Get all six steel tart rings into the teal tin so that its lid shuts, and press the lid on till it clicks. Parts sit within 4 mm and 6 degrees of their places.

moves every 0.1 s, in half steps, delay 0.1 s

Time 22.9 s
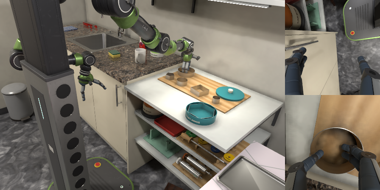C530 R584662610505599509457510410045t500468645i512531647m488531647e523586523 L429679556531594517418535455126t500575645i512426647m488426647e352607513

Rt500490500i500510500m500510500
Rt500481500i500518501m500518501
Rt500483500i500518500m500518500
Rt500485500i500517499m500518499
Rt500475498i500519499m500519499
Rt500473498
Rt500473498i500519498m500519498
Ri500519498m500519498
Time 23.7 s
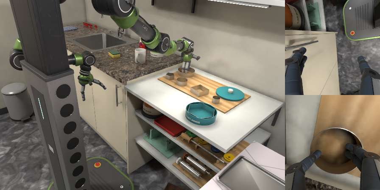C530 R584662610505599509457511410062t500462646i512542649m488541648e523586523 L429679556531594517418535455126t500575645i512426647m488426647e352607513

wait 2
R498486498
R498470498
R498450498
R499436496
R497430481
R499430459
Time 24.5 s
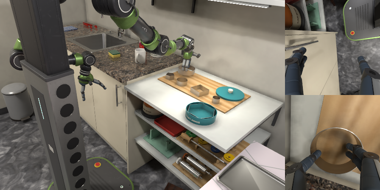C530 R584657610505599509457510410063t500462646i512543649m488542649e522588521 L429679556531594517418535455126t500575645i512426647m488426647e352607513

R497448420
R499464386500498502500
R497480358
R496488343
R495494337500498500500
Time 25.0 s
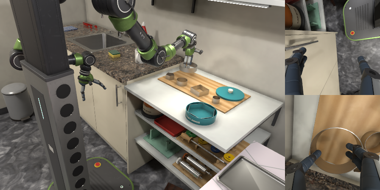C530 R584648597505599509457511410063t500462646i512543649m488542649e518601509 L429679556531594517418535455126t500575645i512426647m488426647e352607513

R495498335500498500500
R495500337
R497500337
R497500337
R497498335500498502500
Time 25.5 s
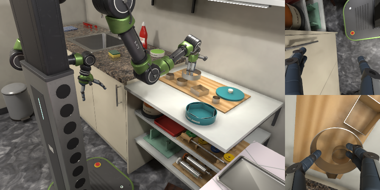C530 R583647566505599510458511410063t500462646i512543649m488542649e510614490 L429679556531594517418535455126t500575645i512426647m488426647e352607513

R497498337
R497498337
R495500337498498500500
R495500337498496500500
R495498339
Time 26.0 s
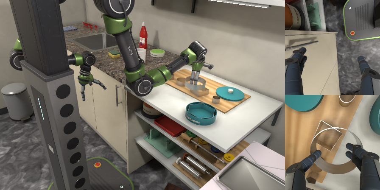C530 R583647535504599510459511409063t500462646i512543649m488542649e501620475 L429679556531594517418535455126t500575645i512426647m488426647e352607513

R495498339
R497498339
R496500341
R496504355500498500500
R497510374
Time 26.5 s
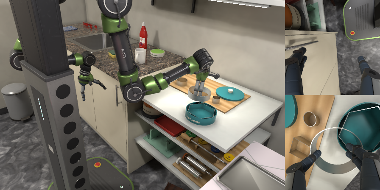C530 R583647505504599510461511409063t500462646i512543649m488542649e494622466 L429679556531594517418535455126t500575645i512426647m488426647e352607513

R496520404
R497528433
R496524461
hold
R497506491498500500500
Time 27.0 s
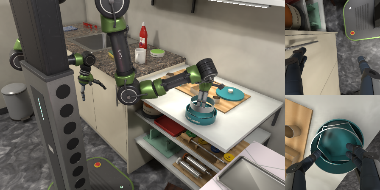C530 R582651487504599511461511408063t500462646i512543649m488542649e491623463 L429679556531594517418535455126t500575645i512426647m488426647e352607513

hold
hold
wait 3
R500498502
hold
hold
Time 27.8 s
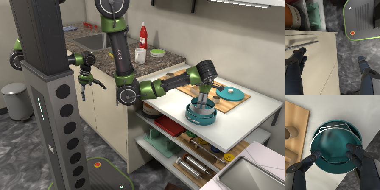C530 R582652486504599510461511408063t500462646i512543649m488542649e490623462 L429679556531594517418535455126t500575645i512426647m488426647e352607513

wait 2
R498500502
R498504502
R498512502500500498500
R498518500
R498528500
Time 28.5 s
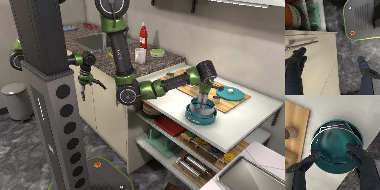C530 R582653486504599510462511408063t500462646i512543649m488542649e490623463 L429679556531594517418535455126t500575645i512426647m488426647e352607513

R498538500
R498544500
R498546500
R498538500
R498530500
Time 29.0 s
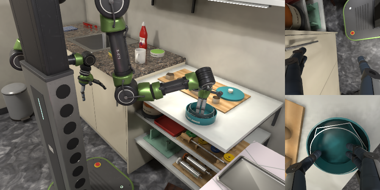C530 R582661486505599510462511408063t500462646i512543649m488542649e488623463 L429679556531594517418535455126t500575645i512426647m488426647e352607513

R498518500
hold
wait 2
Rt500504500i500501498m500499498
R498498500t500505500i500494498m500491498
Ri500492498m500491498
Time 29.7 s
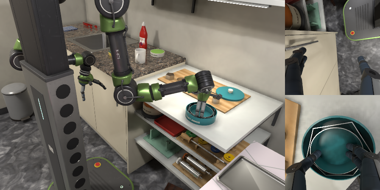C530 R582664486505599510462511408062t500463646i512543649m488542648e487623462 L429679556531594517418535455126t500575645i512426647m488426647e352607513

R498494500i500490499m500495499
R500480500i500495500m500496500
R500462500t500504499i500497500m500497500
R500444500t500500499i500498500m500498500
R502432502t500499500
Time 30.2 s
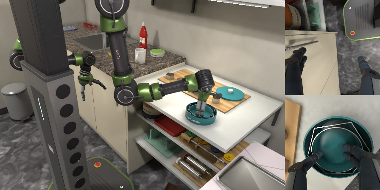C530 R582662486505599510462511408048t500468646i512534647m488533647e488623462 L429679556531594517418535455126t500575645i512426647m488426647e352607513

R515432517498500502500
R534438536
R560456565493500503500
R581474587491500505500
R596486603491500507500
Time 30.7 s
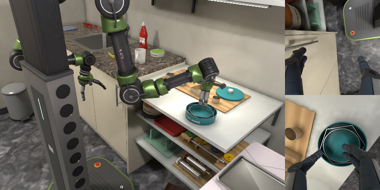C530 R586650490504600508461509408048t500467646i512532647m488532647e495622463 L429679556531594517418535455126t500575645i512426647m488426647e352607513

R602494608491500505500
R594500603491500505500
R580508589491500503500
R559518569
R541524547496502499500
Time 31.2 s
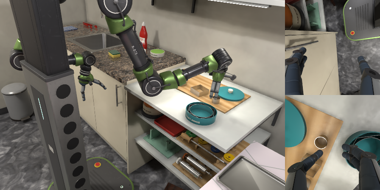C530 R603649507500600503461502408048t500467646i512532647m488532647e516615472 L429679556531594517418535455126t500575645i512426647m488426647e352607513

R522522526
hold
R503504505500500500500
hold
hold
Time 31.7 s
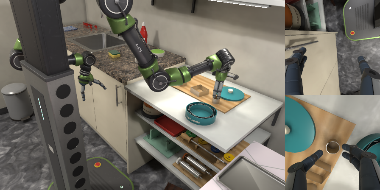C530 R609653515500600500461500408048t500467646i512532647m488532647e521612475 L429679556531594517418535455126t500575645i512426647m488426647e352607513

hold
R498506500
R498512498
R496522497500500498500
R496528497
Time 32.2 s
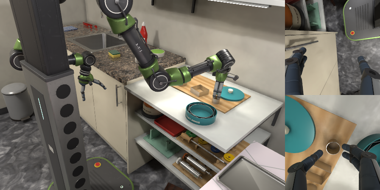C530 R610654515499600500461500408048t500467646i512532647m488532647e521612475 L429679556531594517418535455126t500575645i512426647m488426647e352607513

R498530500
R498528500
hold
R498510500
hold
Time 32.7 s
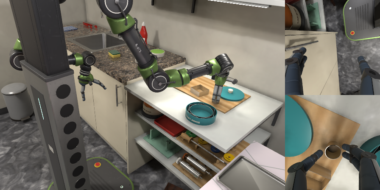C530 R610659515500600500461500408048t500467646i512532647m488532647e520613475 L429679556531594517418535455126t500575645i512426647m488426647e352607513

hold
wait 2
Rt500505500i500494500m500495500
R498500500
Rt500505500i500494500m500495500
R498502500t500505500i500494500m500495500
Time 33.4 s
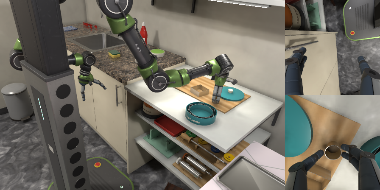C530 R610660515500600500461500408044t500469646i512530647m488530647e520613475 L429679556531594517418535455126t500575645i512426647m488426647e352607513

R498500500t500505500i500494500m500495500
R498498500t500501500i500499500m500495500
R498496500t500503499i500497499m500498499
R498494500t500508498i500494498m500496499
R498482500t500513496i500491497m500493498
R498468500m500492498
R498450498i500490498m500491498
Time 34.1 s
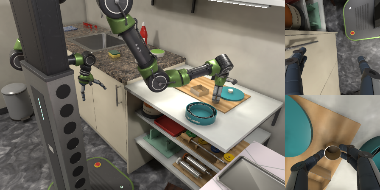C530 R610660515500600500461500408034t500474645i512525647m488525647e520613475 L429679556531594517418535455126t500575645i512426647m488426647e352607513

R495438495i500490497
R481436481
R462440459
R435458430
R414472409
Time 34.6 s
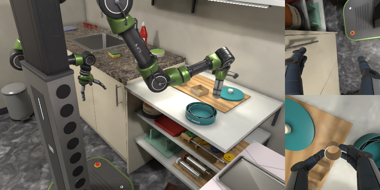C530 R608650513501600500461500408034t500474645i512525647m488525647e520613474 L429679556531594517418535455126t500575645i512426647m488426647e352607513

R398486394
R395494389
R402504394
R414510409
R433522428
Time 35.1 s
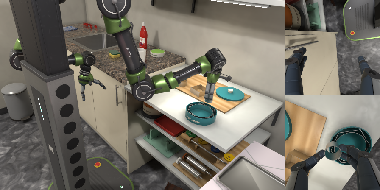C530 R591646495501600501461501408034t500474645i512525647m488525647e503620466 L429679556531594517418535455126t500575645i512426647m488426647e352607513

R452528449500498502500
R470526471
hold
hold
hold
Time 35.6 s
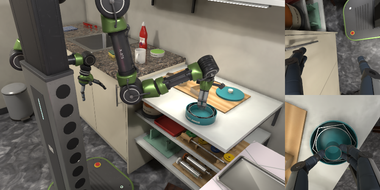C530 R582651485500600500462500408034t500474645i512525647m488525647e493622463 L429679556531594517418535455126t500575645i512426647m488426647e352607513

hold
hold
R500502500498500502500
R502504498497500504500
R502510498
R500516498
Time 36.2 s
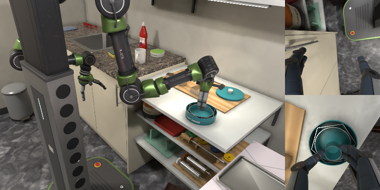C530 R582651485500600500462500408034t500474645i512525647m488525647e493622463 L429679556531594517418535455126t500575645i512426647m488426647e352607513

R498526500
R498534500
R498540500
R498542500
R498536500
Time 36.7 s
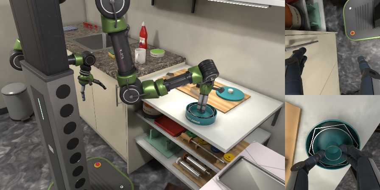C530 R582656484498600499462498408034t500474645i512525647m488525647e493622463 L429679556531594517418535455126t500575645i512426647m488426647e352607513

R498528500
R500516500
R498508500
hold
hold
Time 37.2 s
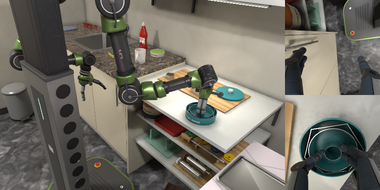C530 R582662484498600499462499408034t500474645i512525647m488525647e492623463 L429679556531594517418535455126t500575645i512426647m488426647e352607513

R498502500t500508498i500493498m500493498
Rt500503499i500497499m500497499
Rt500499500i500501500m500501500
R500498500t500498500i500502500m500502500
R500484500t500497500i500503500m500504500
R500466500t500496500i500504500m500504500
R498446500t500488500i500512500m500512500
R497434506t500484500i500517500m500516500
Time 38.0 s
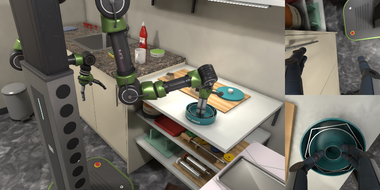C530 R582661484498600499462499408040t500471645i512527647m488528647e492623463 L429679556531594517418535455126t500575645i512426647m488426647e352607513

R491436529500498500500t500486500
R482446560
R472464595500496500500
R466478620500494500500
R461488635500492500500
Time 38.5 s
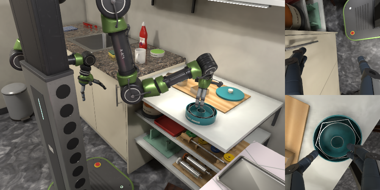C530 R580650491498600499462498407073t500454645i512544647m488544647e494622464 L429679556531594517418535455126t500575645i512426647m488426647e352607513

R458494643500492500500
R457496645502492500500
R457498647502492498500
R457498647502492498500
R459498647502492498500
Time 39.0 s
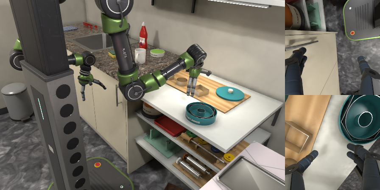C530 R573649518498600498467498406073t500454645i512545647m488545647e494622469 L429679556531594517418535455126t500575645i512426647m488426647e352607513

R457500645
R457500645502492500500
R457498645
R457498645502492498500
R457498645502492498500
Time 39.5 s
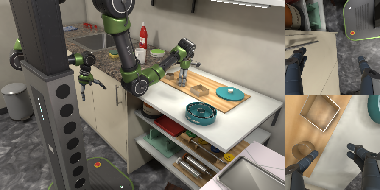C530 R566649543499600498471498404074t500454645i512545647m488545647e497620478 L429679556531594517418535455126t500575645i512426647m488426647e352607513

R457498645502492498500
R457498645502492498500
R458498641502492500500
R463502626
R468508608502494500500
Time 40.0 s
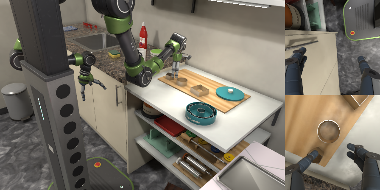C530 R558649573500600499477499403074t500454645i512545647m488545647e502616492 L429679556531594517418535455126t500575645i512426647m488426647e352607513

R474520581
R483526556
R488522533502498498500
hold
hold
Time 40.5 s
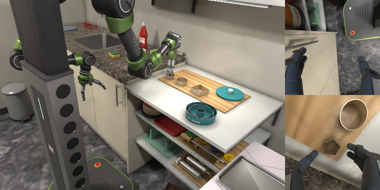C530 R553652589500600499479499402074t500454645i512545647m488545647e503611501 L429679556531594517418535455126t500575645i512426647m488426647e352607513

hold
R500500498
hold
R500502498t500505500i500496500m500496500
R500508498i500495500m500495500
R499516496t500505500i500495500m500495500
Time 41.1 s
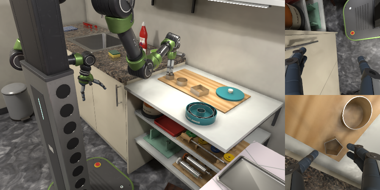C530 R553653590500600500480500402070t500456645i512543647m488543647e503611501 L429679556531594517418535455126t500575645i512426647m488426647e352607513

R499524496t500505500i500495500m500495500
R499528496t500505500i500495500m500495500
R498526498t500505500i500495500m500495500
R500522498t500505500i500495500m500495500
R500516498t500505500i500495500m500495500
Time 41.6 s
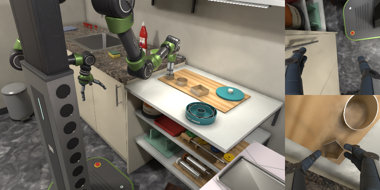C530 R553658590500600500479500402056t500463645i512536647m488536647e503612501 L429679556531594517418535455126t500575645i512426647m488426647e352607513

R500510498t500505500i500495500m500495500
R498506498t500505500i500495500m500495500
Rt500505500i500495500m500495500
Rt500501500i500499500m500499500
Rt500504499i500497499m500497499
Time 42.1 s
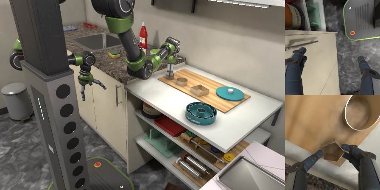C530 R553660590500600500479500402046t500468645i512531647m488531647e503612500 L429679556531594517418535455126t500575645i512426647m488426647e352607513

R500498498t500509498i500494499m500494499
R500494500t500511497i500491498m500491498
R500484498
R500470500t500511498i500491498m500491498
R500452498
R501440496t500510498
R504438476500502500500
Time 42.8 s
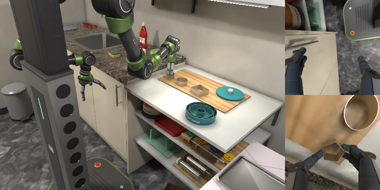C530 R553656590500600500480500402043t500470645i512531646m488530646e503612501 L429679556531594517418535455126t500575645i512426647m488426647e352607513

R510440453500504500500
R520456418500508500500
R529470387500510500500
R537484366500514500500
R539492354500514502500
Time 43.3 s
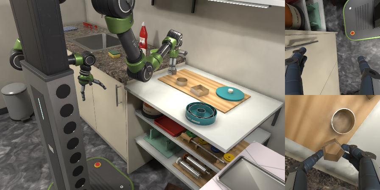C530 R555647581500600500476500403043t500470645i512531646m488530646e502614496 L429679556531594517418535455126t500575645i512426647m488426647e352607513

R539496350500514502500
R540498348500514500500
R540498348498514500500
R538498348498514500500
R538498348498514500500
